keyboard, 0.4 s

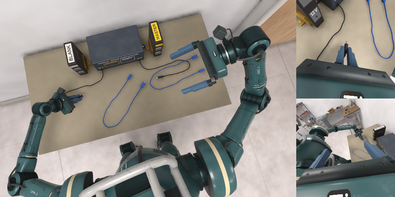R 93 544 167, -88 36 -30, -24 20 95, 110. L -376 991 166, 46 81 38, 64 -1 -77, 10. Base. Camera 1054, 0 99 16, 100 1 0

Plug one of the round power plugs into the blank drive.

L> d14 r1 w16 q23 x10
